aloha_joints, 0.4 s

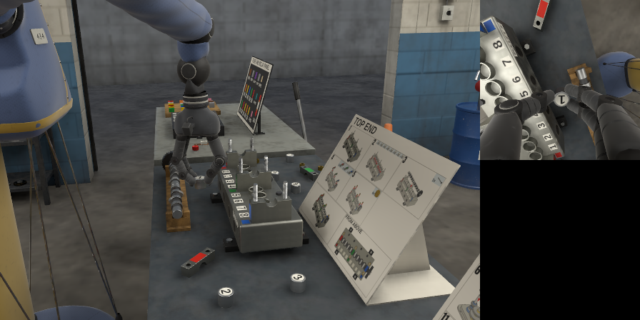R joints 106 56 -118 129 -73 -4 2, 571 -317 135, 1 0 -100, -93 37 -1, 19, tips 0 -21 176, 15 18 177, -15 23 178. Torso joints 745. Base. Camera 561 -1335 513, 10 94 -31, 99 -11 -2
[1.843, 0.985, -2.066, 2.252, -1.269, -0.065, 0.031, 0.12, 0.000, -0.021, 0.176, 0.015, 0.018, 0.177, -0.015, 0.023, 0.178, 0.745, 0.000, 0.000, 0.000]

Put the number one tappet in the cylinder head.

[1.840, 0.797, -2.023, 2.152, -1.253, 0.003, -0.174, 0.03, 0.000, -0.015, 0.174, 0.015, 0.015, 0.176, -0.015, 0.014, 0.175, 0.744, 0.000, 0.000, 0.000]
